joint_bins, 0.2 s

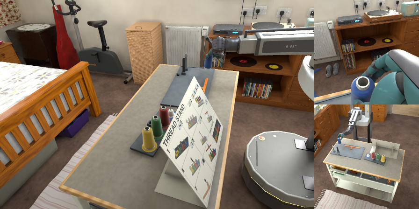R joints -8 88 62 -53 -87 146, 649 -97 139, 56 -34 -76, -53 -85 0, 37, tips 16 21 122, 23 73 123, 6 73 123, -8 28 66, -17 31 57. Torso joints 622. Base. Camera 496 1202 703, 32 -74 -59, -94 -34 -8

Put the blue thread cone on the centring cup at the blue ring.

122 129 121 128 139 118 61 127 128 128 128 128 128 128 128 128 128 129 127 128 128 128 128 128 128 128
